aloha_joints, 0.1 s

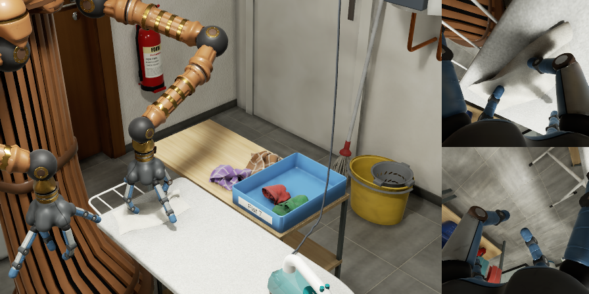R joints 102 94 -121 134 69 -65 53, 348 -507 996, 0 0 -100, 95 -31 0, 39, tips 0 -29 179, 146 0 157, 0 30 179, -146 0 157. L joints 7 78 -118 110 68 -69 -11, 425 -111 903, 0 1 -100, 52 85 1, 77, tips 0 46 179, 146 0 158, 0 -51 180, -146 0 158. Torso joints 483. Base. Camera 1269 -1575 2124, -32 80 -52, 93 36 -2
[0.125, 1.370, -2.061, 1.926, 1.182, -1.204, -0.195, 0.39, 0.000, 0.046, 0.179, 0.146, 0.000, 0.158, 0.000, -0.051, 0.180, -0.146, 0.000, 0.158, 1.783, 1.634, -2.120, 2.339, 1.208, -1.136, 0.931, 0.20, 0.000, -0.029, 0.179, 0.146, 0.000, 0.157, 0.000, 0.030, 0.179, -0.146, 0.000, 0.157, 0.483, 0.000, 0.000, 0.000]

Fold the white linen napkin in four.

[0.138, 1.380, -2.030, 1.949, 1.201, -1.235, -0.134, 0.33, 0.000, 0.041, 0.179, 0.146, 0.000, 0.158, 0.000, -0.042, 0.179, -0.146, 0.000, 0.158, 1.783, 1.634, -2.120, 2.341, 1.208, -1.136, 0.932, 0.20, 0.000, -0.029, 0.179, 0.146, 0.000, 0.157, 0.000, 0.030, 0.179, -0.146, 0.000, 0.158, 0.483, 0.000, 0.000, 0.000]
